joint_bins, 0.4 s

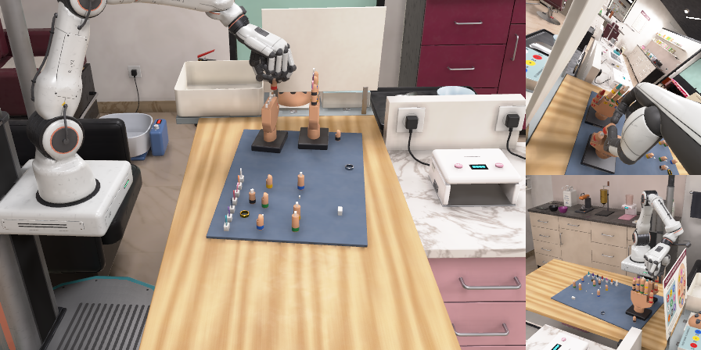R joints -43 16 92 -64 67 62, 612 344 181, 11 -3 -99, 95 -29 11, 0, tips 25 51 154, 26 78 157, 9 64 89, -14 61 80, -31 59 72. Torso joints 411. Base. Camera 714 -1308 823, -8 86 -50, 100 8 -2

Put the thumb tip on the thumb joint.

128 132 130 124 126 130 0 128 128 128 128 128 128 128 128 128 128 128 128 128 128 128 128 128 128 128
